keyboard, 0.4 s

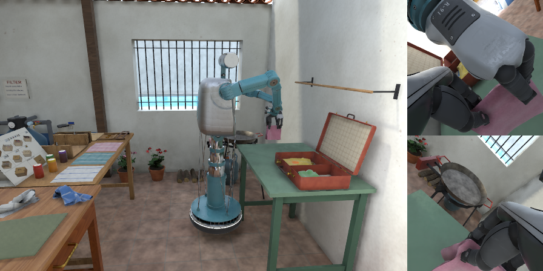R 539 476 1935, -1 100 0, -8 0 100, 5, tips 15 28 125, 22 48 125, 6 50 126. L 619 476 1930, 0 100 0, -9 0 100, 5, tips 15 -31 125, 21 -51 126, 5 -51 126. Base. Camera 682, 0 27 96, 100 0 0

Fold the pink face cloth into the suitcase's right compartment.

R> d14 r18 s2 x5 L> d14 r18 s2 x5
